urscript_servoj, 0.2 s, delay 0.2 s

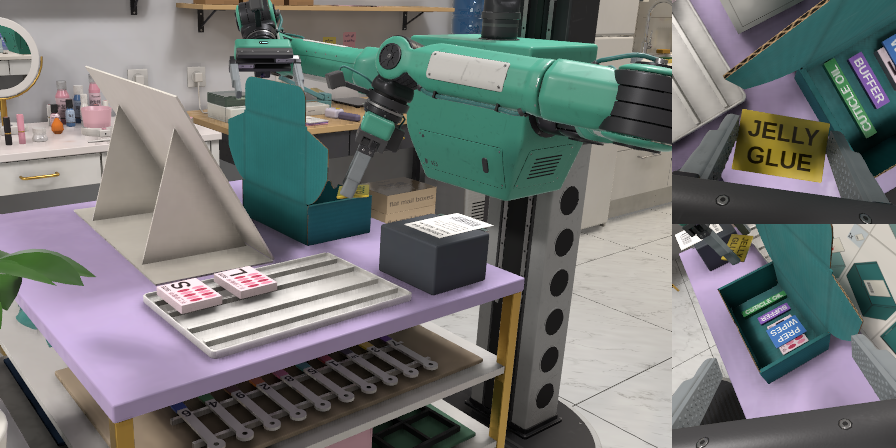R joints 101 78 -79 129 -61 55 -16, 460 -207 218, 29 73 -62, 93 -38 -1, 110. L joints 101 45 -88 125 -95 79 41, 510 118 110, 33 -20 -92, -64 -77 -6, 74. Torso joints 522. Base. Camera 1219 1019 406, -58 -76 -30, -80 60 3
servoj([1.7680, 1.3528, -1.3828, 2.2581, -1.0581, 0.9550, -0.2803]) # right
rq_move(0) # right
servoj([1.7639, 0.7894, -1.5430, 2.1884, -1.6650, 1.3709, 0.7221]) # left
rq_move(84) # left
set_torso([0.522])
set_base([0.000, 0.000, 0.0000])

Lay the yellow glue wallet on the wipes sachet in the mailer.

servoj([1.7689, 1.3528, -1.3822, 2.2587, -1.0584, 0.9554, -0.2786]) # right
servoj([1.8206, 0.3804, -1.5773, 2.1249, -1.7960, 1.5259, 1.5555]) # left
rq_move(107) # left
set_base([0.000, 0.000, 0.0003])
